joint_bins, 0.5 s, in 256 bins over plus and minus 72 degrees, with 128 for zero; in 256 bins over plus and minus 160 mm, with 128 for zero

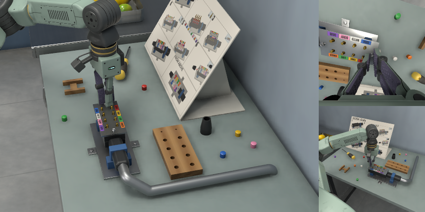R joints -61 107 70 107 67 104 114, 660 29 87, 0 0 -100, -24 97 0, 8. Torso joints 582. Camera 521 -1103 905, 19 78 -60, 97 -24 0

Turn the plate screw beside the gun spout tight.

122 140 135 129 119 116 25 49 128
